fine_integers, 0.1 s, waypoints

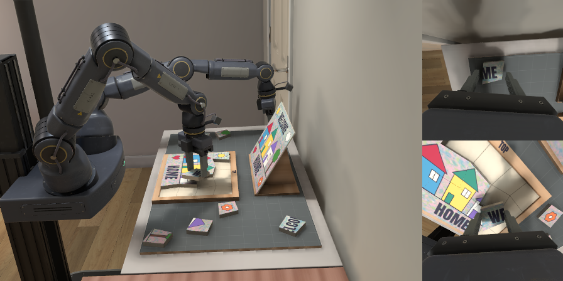R 445 -95 69, 0 -1 -100, 70 -72 0, 52. L 729 302 48, 15 -2 -99, -15 -99 0, 60. Base. Camera 535 -1329 697, -3 92 -39, 100 1 -6
44523,-9548,6945,29030,11789,-133,5205,72864,30158,4823,31147,-2432,2345,6024,0,0,0

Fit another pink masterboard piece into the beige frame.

51943,1205,6149,31340,-1411,-3,4978,72862,30190,4780,31128,-2400,2281,6023,4,-43,-7
